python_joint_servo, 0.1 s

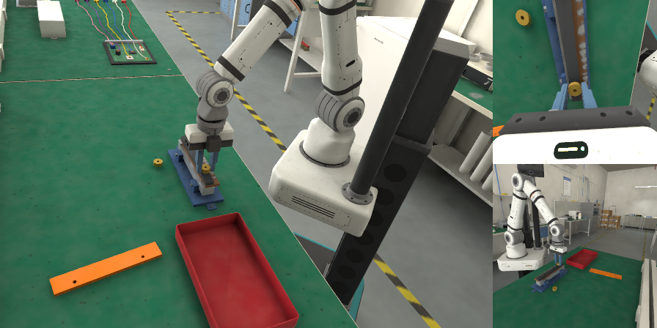R joints -55 18 123 0 39 -83, 302 344 83, 0 0 -100, -67 -74 0, 25. Torso joints 411. Base. Camera -50 1059 689, 26 -77 -59, -89 -42 15
arm.servo_j([-0.957, 0.309, 2.154, 0.001, 0.675, -1.446])
arm.gripper.move(0.025)
torso.move(0.411)
base.move(0.000, 0.000, 0.000)

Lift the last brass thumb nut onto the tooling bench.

arm.servo_j([-0.959, 0.304, 2.156, -0.001, 0.670, -1.957])
arm.gripper.move(0.000)
base.move(0.000, 0.000, 0.001)
